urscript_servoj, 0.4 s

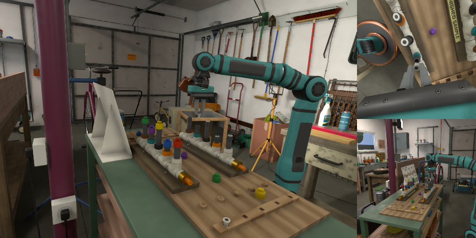R joints 25 -9 95 0 95 79, 508 -209 198, 0 1 -100, 97 -24 0, 17. Camera 1126 525 376, -55 -80 -22, -83 55 6
servoj([0.4407, -0.1606, 1.6511, 0.0064, 1.6528, 1.3719])
rq_move(216)

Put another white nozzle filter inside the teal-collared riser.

servoj([0.4484, -0.1640, 1.6802, -0.0014, 1.6258, 1.3639])
rq_move(221)
